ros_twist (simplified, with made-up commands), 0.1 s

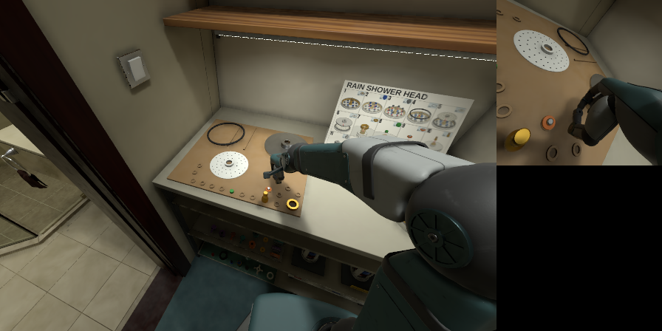R 500 209 36, 1 0 -100, 92 40 1, 4, tips 18 33 106, 18 60 108, 6 45 64. Base. Camera 18 193 581, 68 17 -72, 24 -97 0

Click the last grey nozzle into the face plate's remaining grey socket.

twist: {linear: {x: 0.023, y: -0.230, z: 0.014}, angular: {x: 0.06, y: 0.07, z: -0.49}}
gripper: {position: 0.000}
thumb: {thumb_x: 0.000, thumb_y: 0.000, thumb_z: 0.000}
index: {index_x: 0.000, index_y: 0.000, index_z: 0.000}
middle: {middle_x: 0.000, middle_y: 0.000, middle_z: 0.000}
cmd_vel: {linear: {x: 0.000, y: 0.000}, angular: {z: 0.00}}
